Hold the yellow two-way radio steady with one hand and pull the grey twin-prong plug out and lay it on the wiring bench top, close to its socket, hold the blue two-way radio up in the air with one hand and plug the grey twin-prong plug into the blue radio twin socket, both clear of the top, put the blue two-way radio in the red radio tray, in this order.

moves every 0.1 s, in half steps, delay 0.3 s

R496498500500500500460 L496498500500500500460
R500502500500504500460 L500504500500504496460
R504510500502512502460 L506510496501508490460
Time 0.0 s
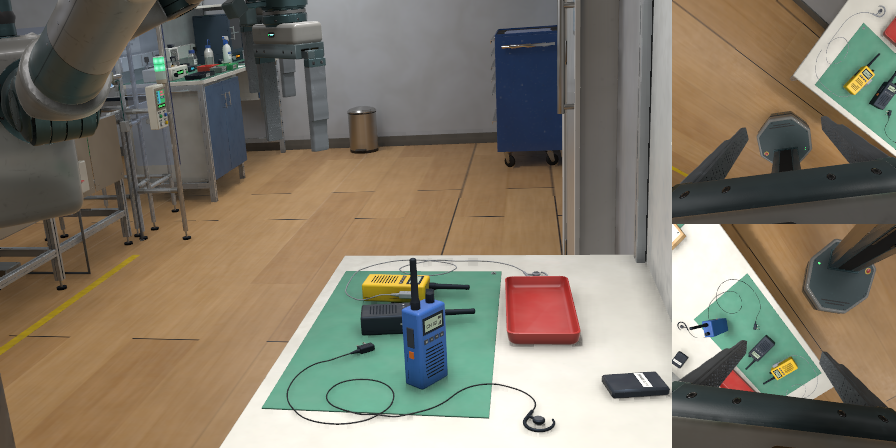C516 R481555548500600500447500584128e450484468 L465546641500600500554500416128e410493705

R512524501504526504460 L514522493503516482477
R520536501506538506460 L525534489503526474500
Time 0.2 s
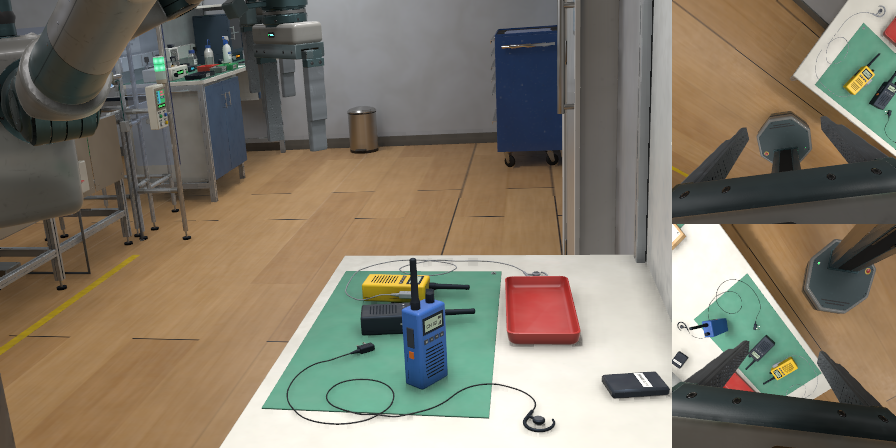C516 R481555548500600500447500585089e450484468 L465546641500600500553500415095e410493705

R528550502507554510485 L535548486506536464500
R536562502509566513500 L545560480506544454500
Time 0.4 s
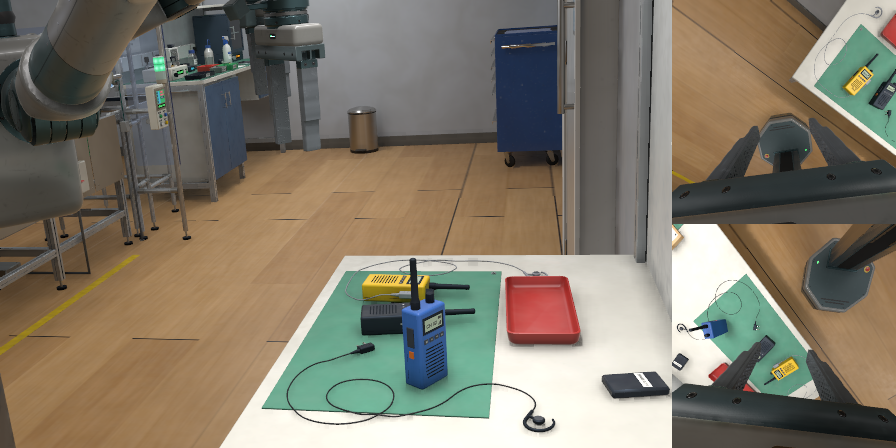C516 R482556548499600501451499587051e451484468 L466548641504600500551498414072e410494705

R540572502509576515500 L551568477507550446500
R544576502511580515500 L554572471507554442500
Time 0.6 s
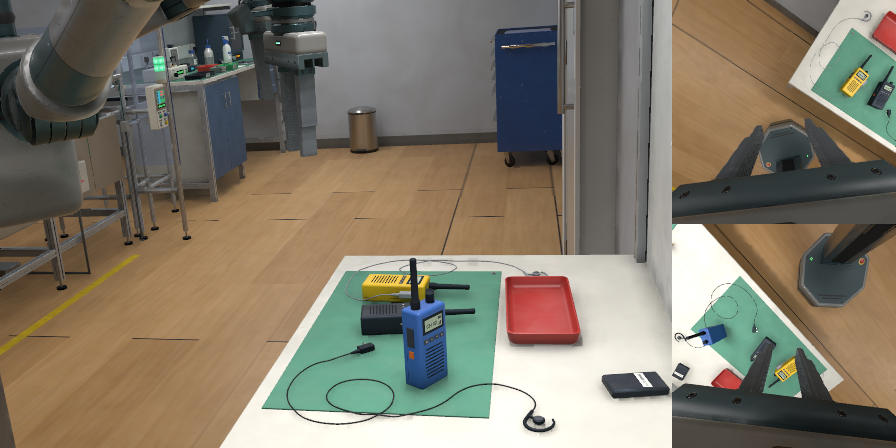C516 R484560548497600503463496593036e452486468 L469551640512599501543496410072e411496706

R546578504511584515500 L556574465507556440500
R548576509511584515500 L556576459507556440500
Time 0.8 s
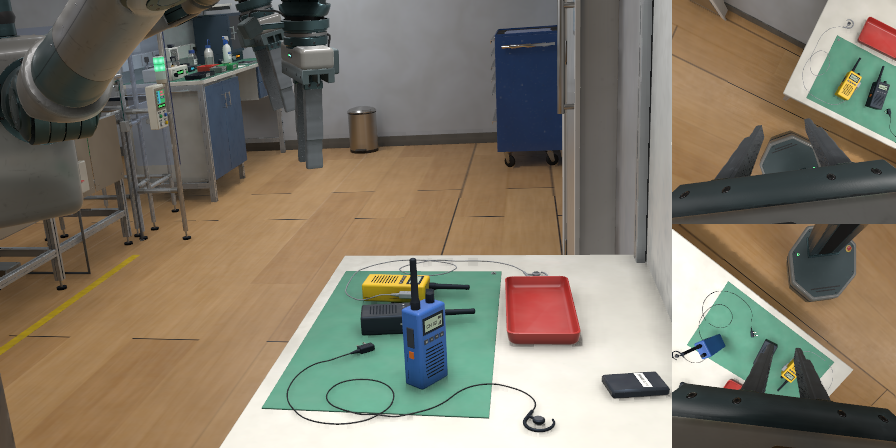C516 R487566548493600507482492598036e454489468 L473557638526597501530493405072e410500709

R547572515511584515500e522526505 L557578445507554444500
R545566520511584515500e524522509 L558584427505548450500
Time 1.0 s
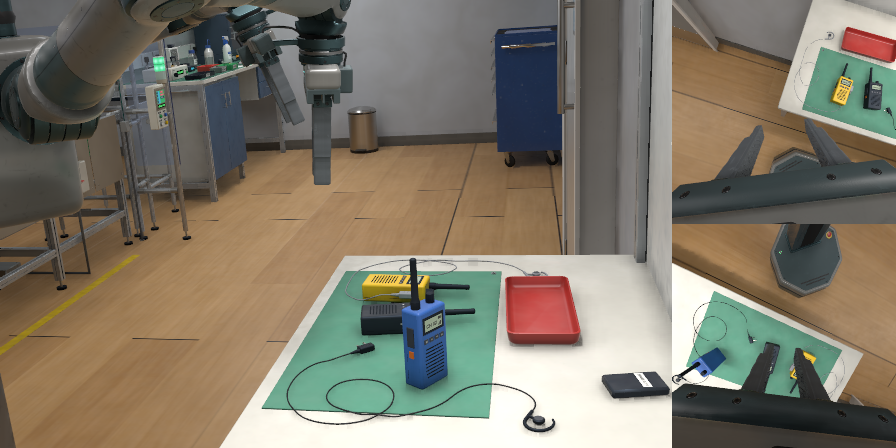C516 R491572548491599511505489599036e455492467 L478563636541591498514492401072e410505712

R545560526511586513500e521514511 L559586409504540458500
R544556530511586515500e525512515 L558588395504532468500
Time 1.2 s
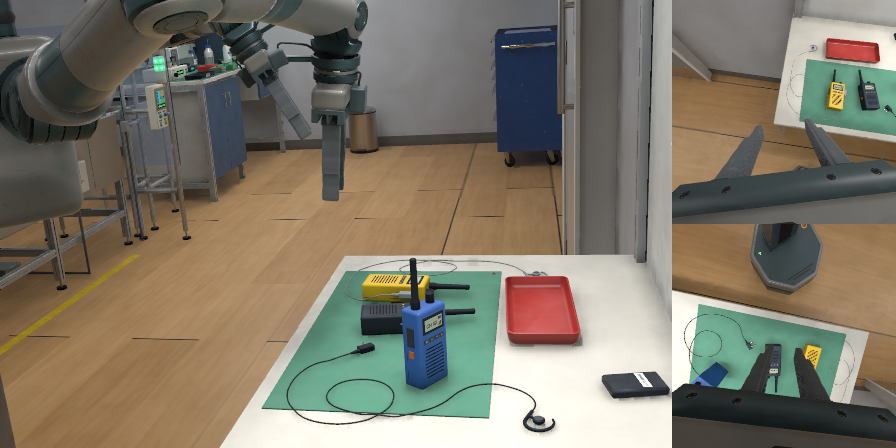C516 R495578549490598516528487595036e457495467 L483569632554584493498493400072e410512714

R546554535513586515500e525504519 L554586387503522476500
R546552537513586515500e529504524 L552584383501516484500
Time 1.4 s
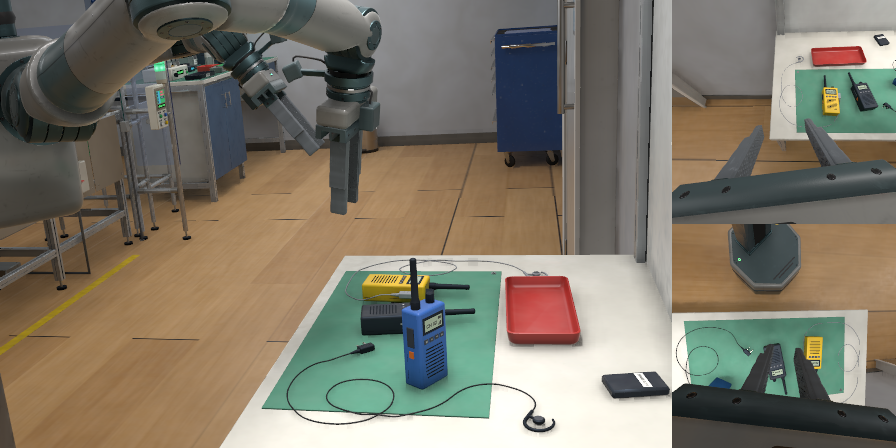C516 R499583551490597522550486586036e459496468 L488576626562577487486495401072e413520712

R546550539513586515500 L551582381
R544548538511584515500 L551580379500506492500
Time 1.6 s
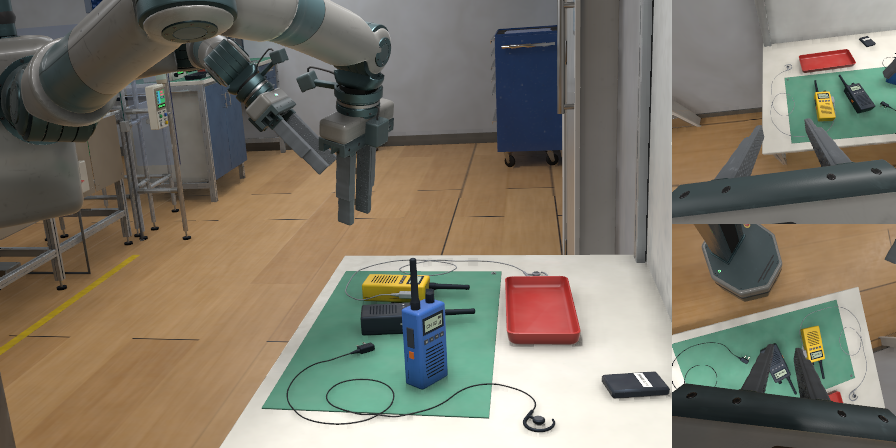C516 R503588554491596527569486571036e461496470 L493583617566573484478498402072e417527707

R546548539511584513500 L549580376
R546548539513584513500 L549580376500502494500
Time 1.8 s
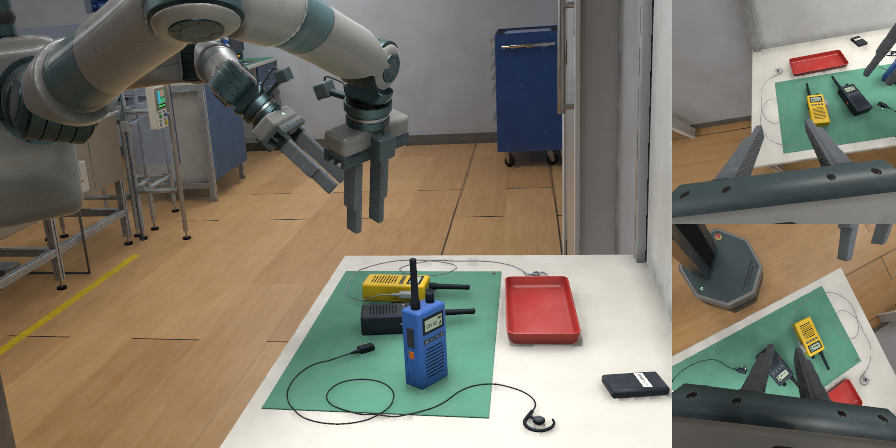C516 R506592556494595531584488553036e463496472 L497589608568571481475499403072e422533700

R546548539513584513500 L542584390
R544546536513582513500 L535592410
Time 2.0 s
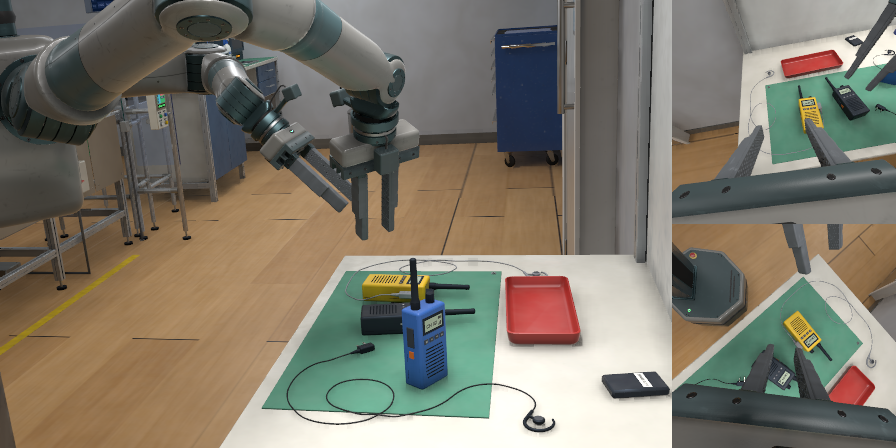C516 R510596559497594535594491532036e465496474 L501596598569570481473500404072e427538691

R538558532511572513500 L523590437498500498500
R529578526508556508500 L512578465
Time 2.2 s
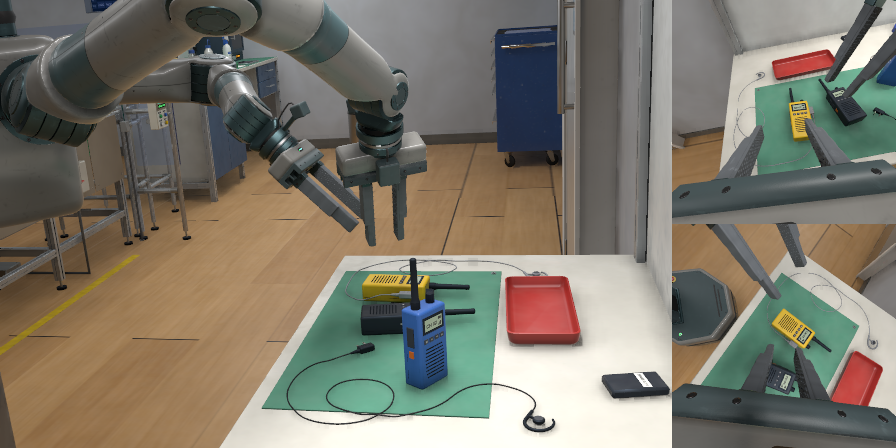C516 R514600562502592538599494509036e468494478 L505603589569569480473500404072e430543682

R517586517506536506500 L505556486
R506580508 L500532496
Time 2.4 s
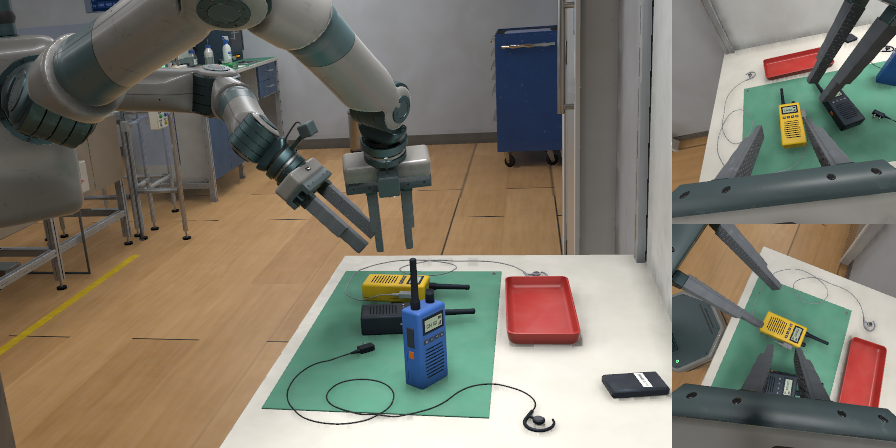C516 R518604565507591540599498488036e471492483 L507610583570569480472500404072e431548675

R500558504
hold
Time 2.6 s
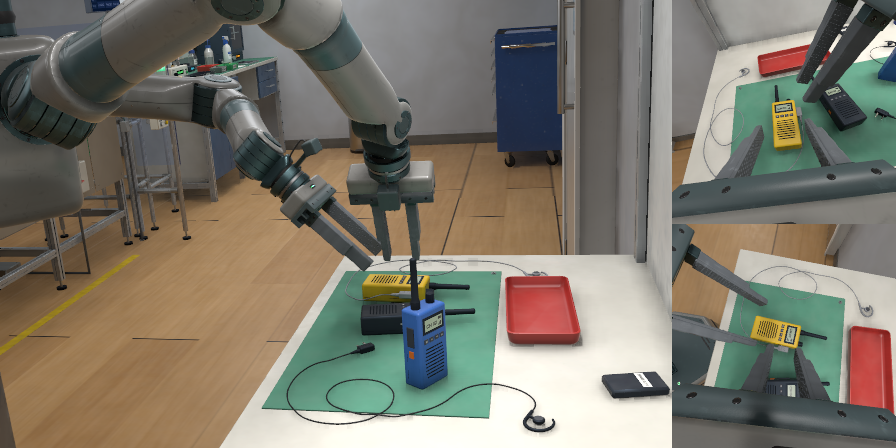C516 R520612567510591540597500475036e475493489 L508615581570569480472500404072e431552673

hold
hold
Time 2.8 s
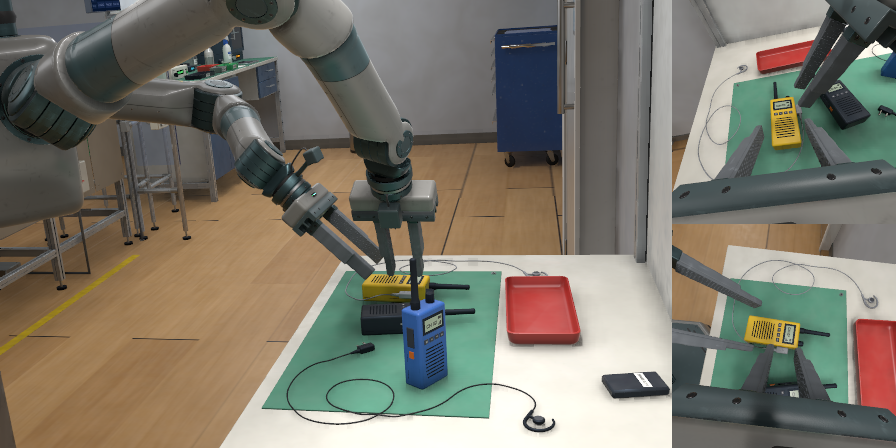C516 R520617567510591540596501473036e478495491 L508617581570569480473500404072e431554672

hold
hold
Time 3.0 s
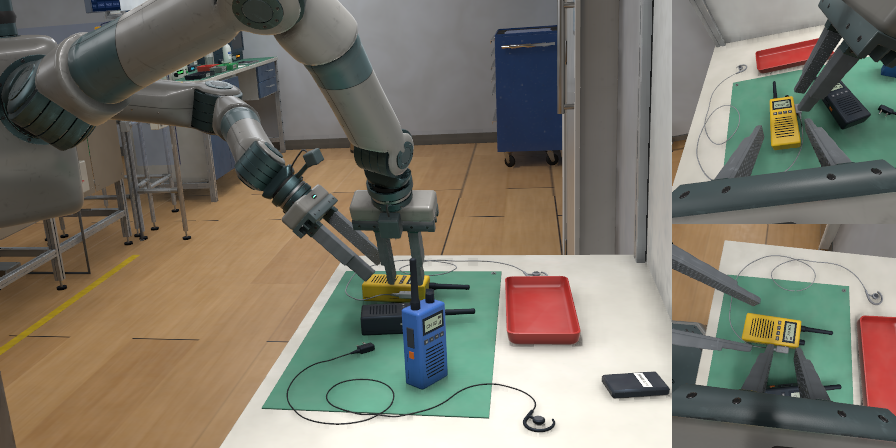C516 R520619567511591541596501472036e479496492 L508618581570569480473500404072e431554672

R498498500
hold
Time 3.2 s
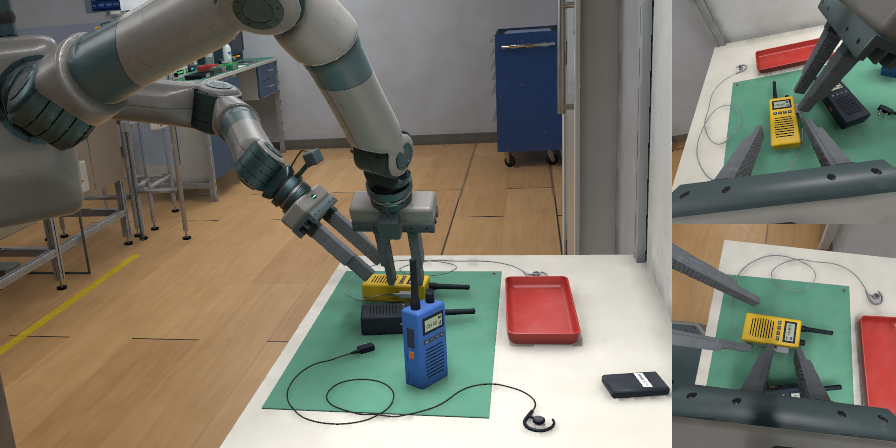C516 R520619567511591541596501472036e479496492 L508618581570569480473500404072e431554672

L496494502
hold
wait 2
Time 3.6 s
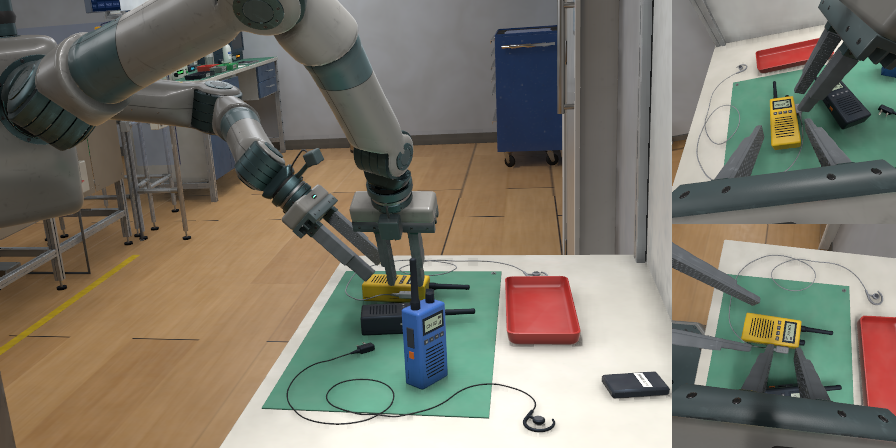C516 R520619567511591541596501472036e479496492 L508618581570569480473500404072e431554672

R496498502 L496500502
R494506504500502498500 L496508502502502498500
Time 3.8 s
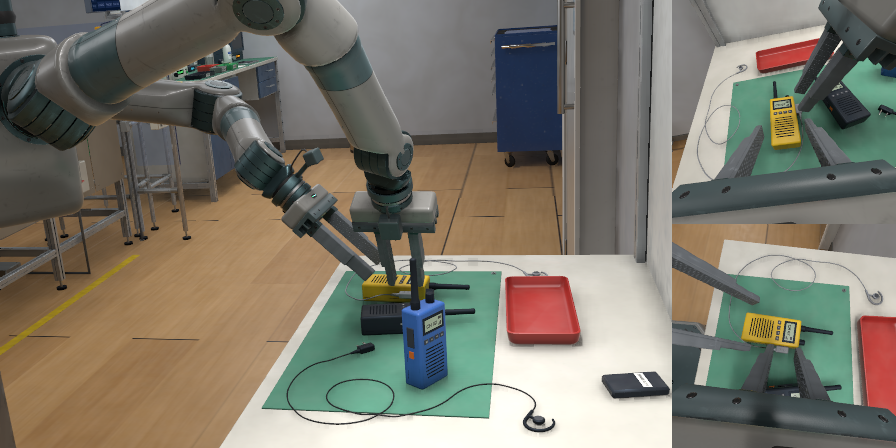C516 R520619567511591541596501472036e479496492 L508617581570569480473500404072e431553672

R492516506500502496500 L498518502
R492522506 L498524502
R492526504 L498528502
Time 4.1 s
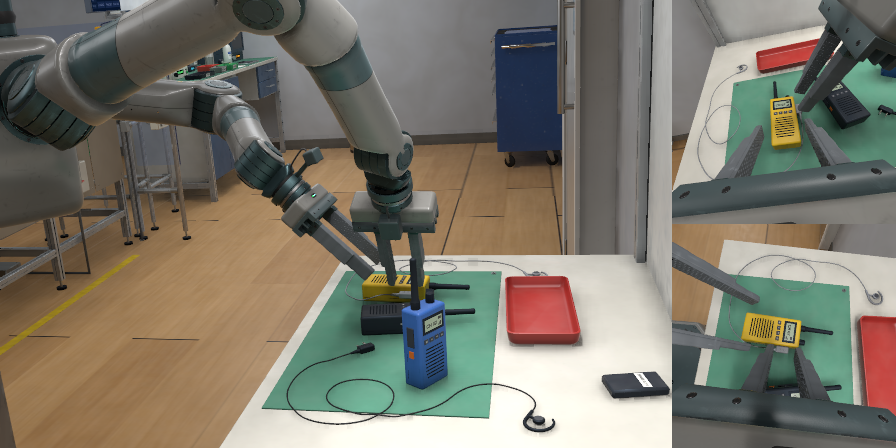C516 R520619567511591541596501472036e479495492 L508617581570569480473500404072e431554673

R494526502 L498528502
R496522500 L498526500
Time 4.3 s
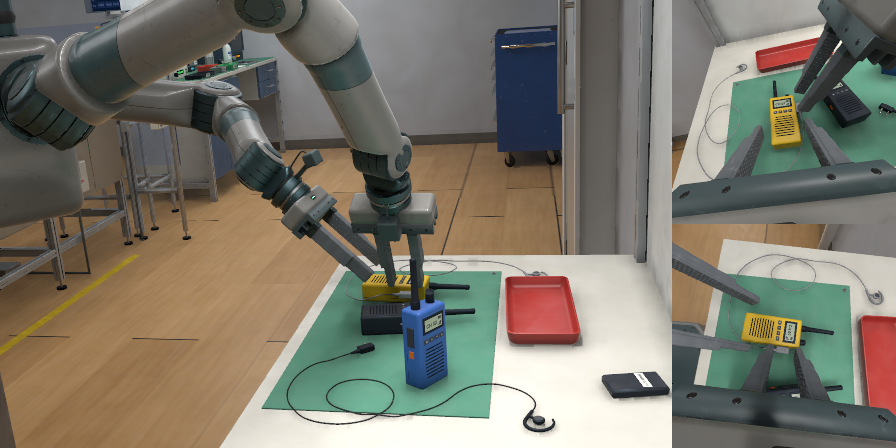C516 R520621567512591541596500472036e480494495 L508619581570568480472500404072e431555672

R496516500
hold
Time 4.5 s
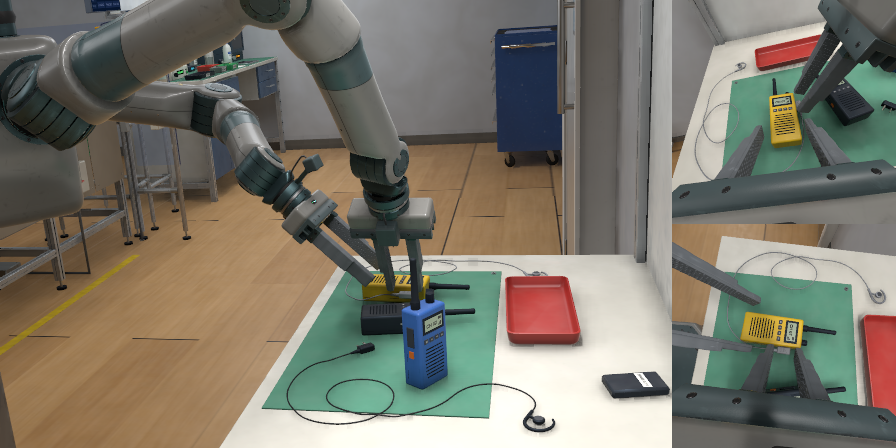C516 R520623568513590541596499472036e482495497 L508621581570568480472501404072e431556672

hold
hold
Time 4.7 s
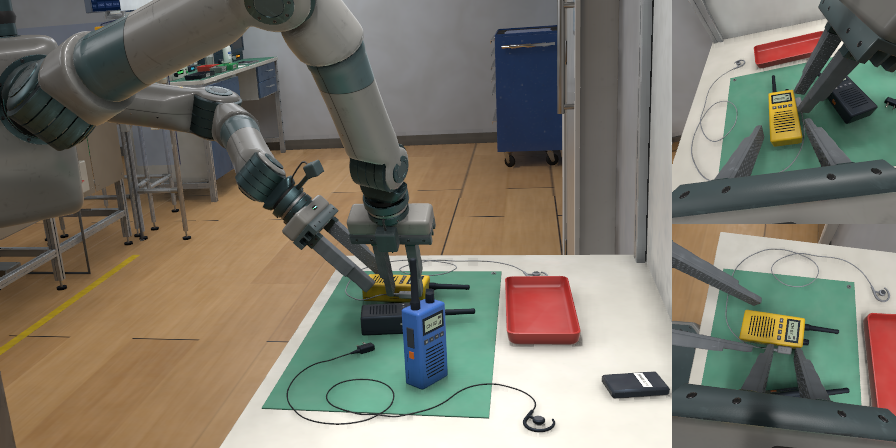C516 R519625568513590541596500472036e482496498 L508624581570568480472501404072e430558672

hold
L498500502500500500460
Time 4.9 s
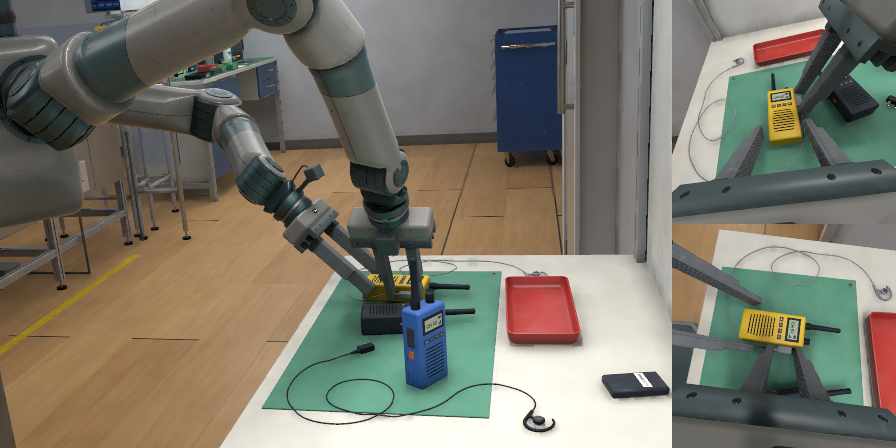C516 R519626568513590541596499472035e483496498 L508624581570568480472501404072e430558672

L496498500500500500460
L496498500500500500460
L498498502500500500490
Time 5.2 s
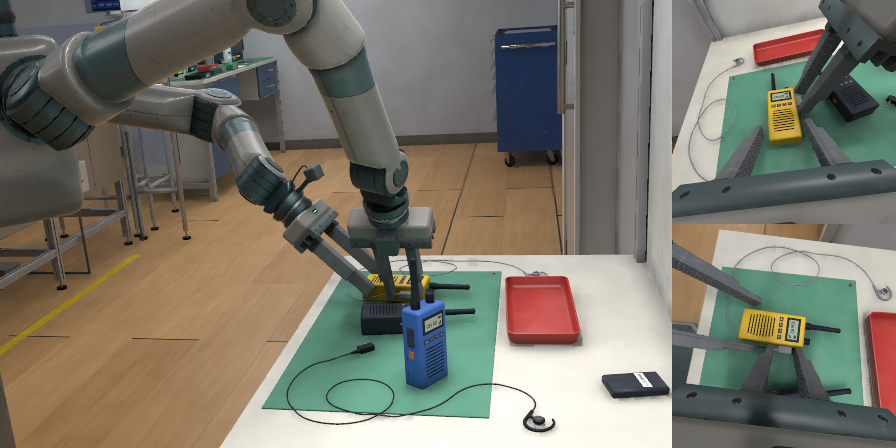C516 R519626568513590541596499472035e483496498 L508624581570568480472501404072e430558672

R496500500500500500464 L498498502500500500490
L498498502500500500490
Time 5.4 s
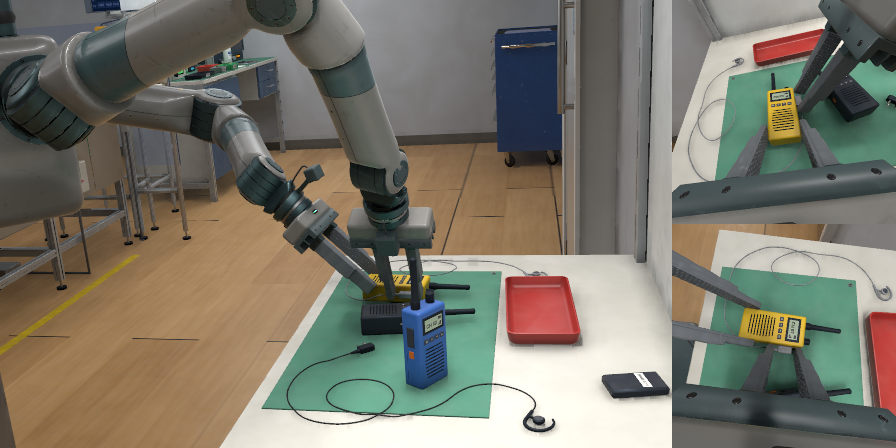C516 R519626568513590541596499472036e483496498 L508624581570568480472501404055e430558672

R498500500
hold
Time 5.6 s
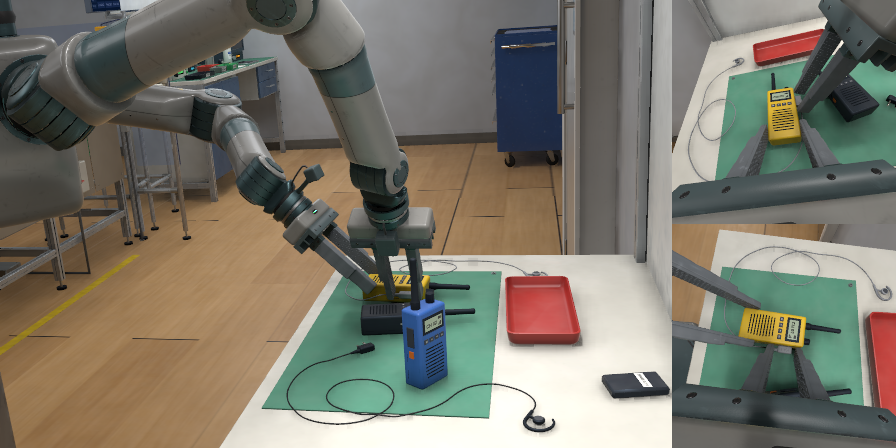C516 R519626568512590541596500472032e483496497 L508624581570568480472501404055e430558672

hold
hold
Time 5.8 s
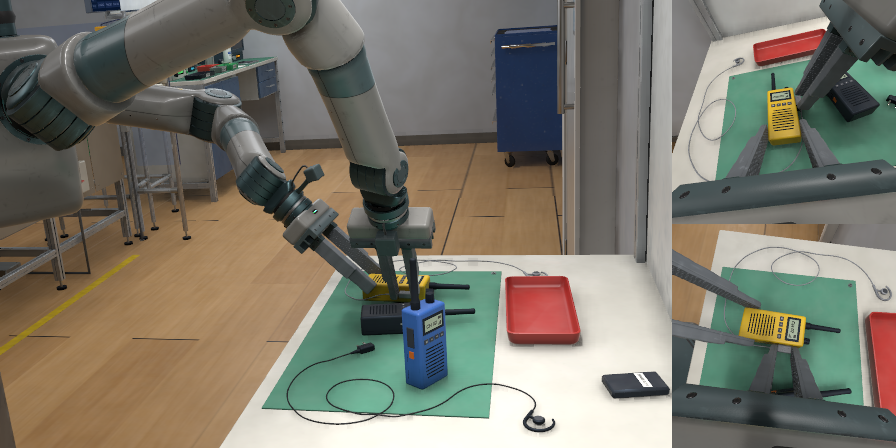C516 R519626568513590541596499472024e482496497 L508624581570568480472500404054e430558672

R494500496498502500500 L498502500
R492500492 L498506500
R489500485498504500500 L498508500
R487500483498504500500 L498510502
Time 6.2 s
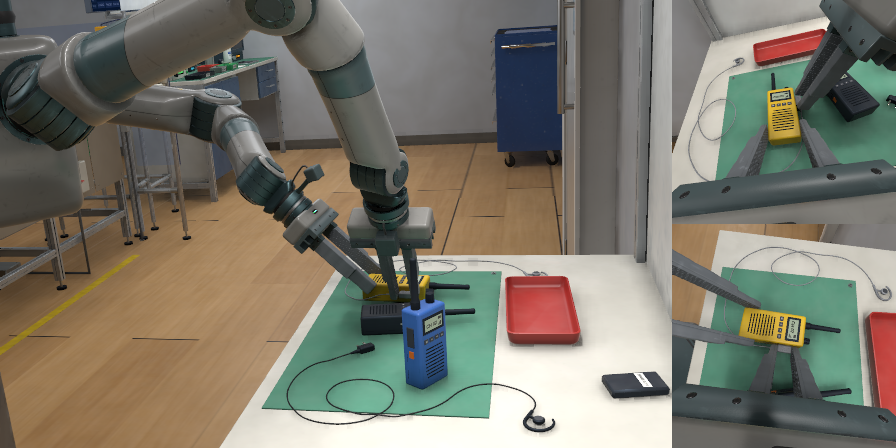C516 R519626568513590541596500472024e482496497 L508624581570568480472500404054e430558672

R487500479498504500500 L500512506
R487500479498506500500 L501512510500496500500
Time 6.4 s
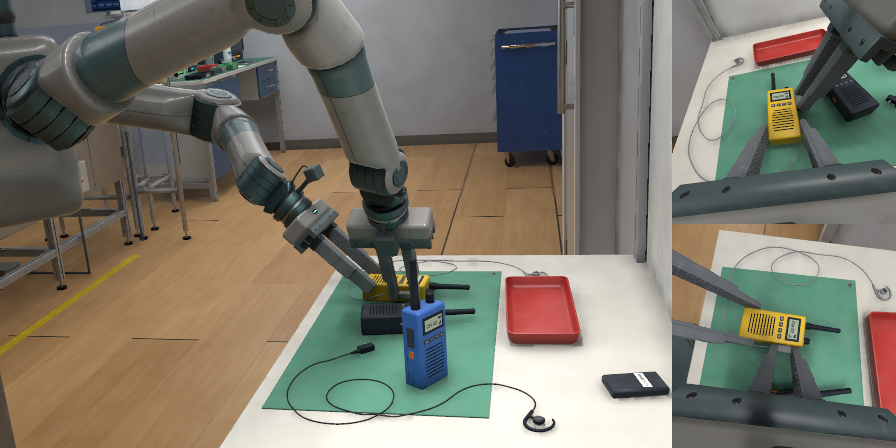C516 R519626567513590541596499471024e482495498 L508624581570568479471500404054e430558672

R487500479498506502500 L503512516
R487500479498508502500
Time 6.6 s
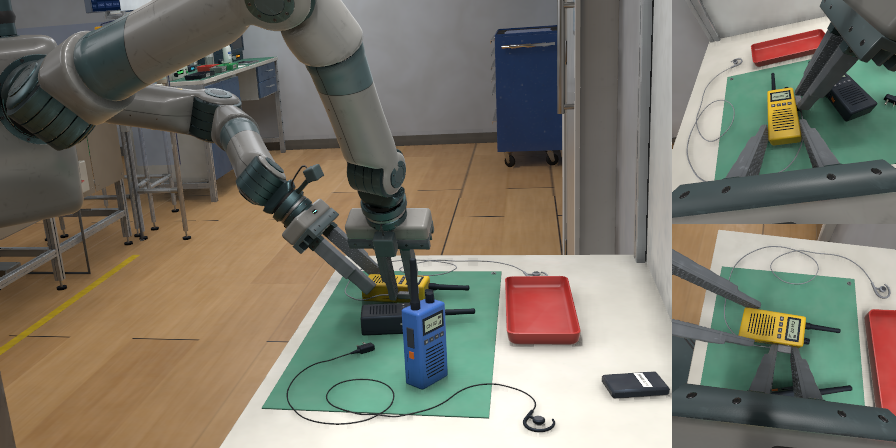C516 R519625566514590541595499470024e482494498 L508624580570568478470500405054e430558672

R489500477496508502500 L505512522
R489500477496508502500
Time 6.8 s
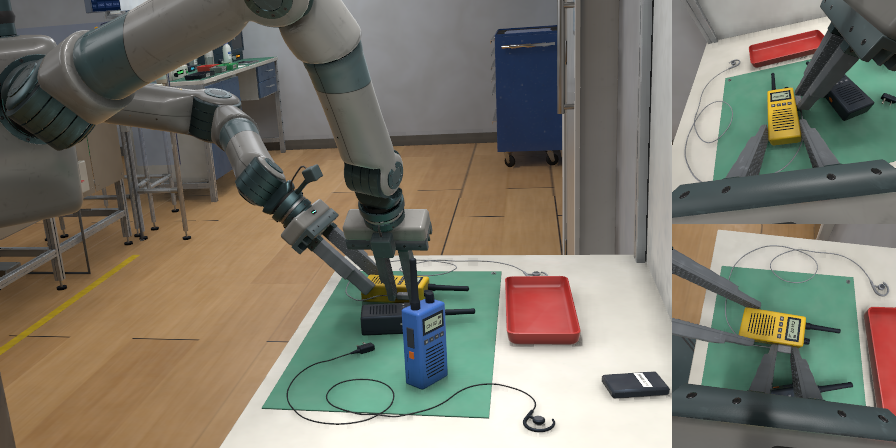C516 R518625566515590542595499468024e482493499 L508624580570568477468500405054e430558673

R491500479496508502500
R495498490498508500500
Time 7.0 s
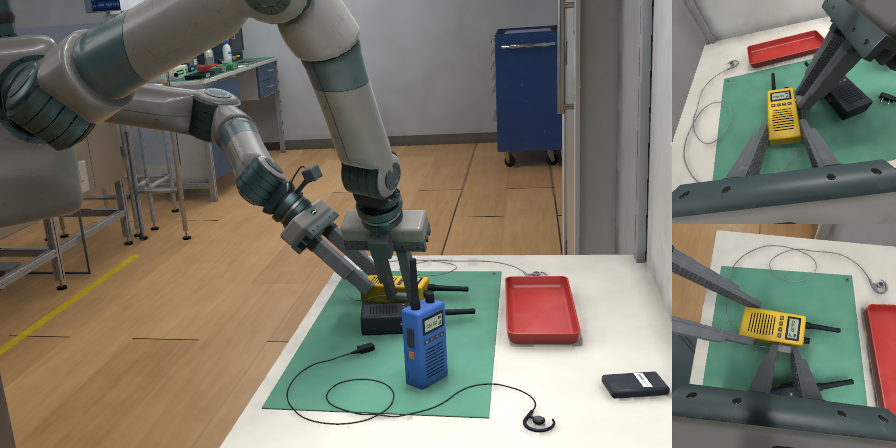C516 R518625565516590542594499466024e482492500 L508624580570568476467500405055e430558673

R496498494 L501512510
R496498496
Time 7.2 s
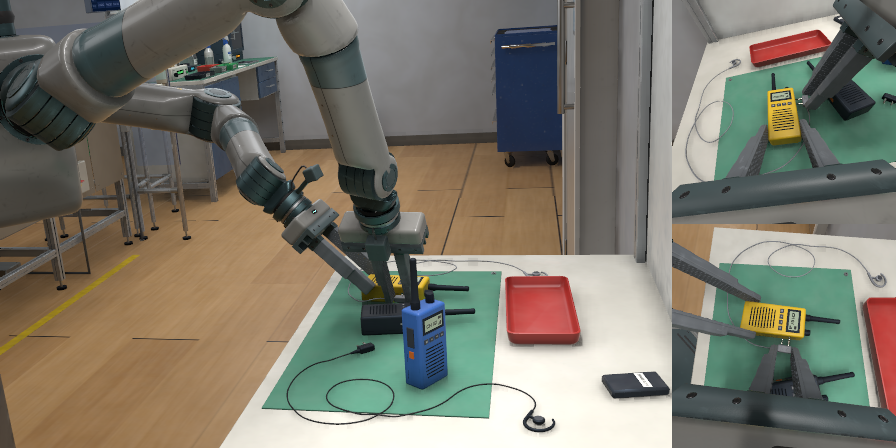C516 R517626562516590540593499464024e482490502 L508624581570568478471500404055e430558673

hold
hold
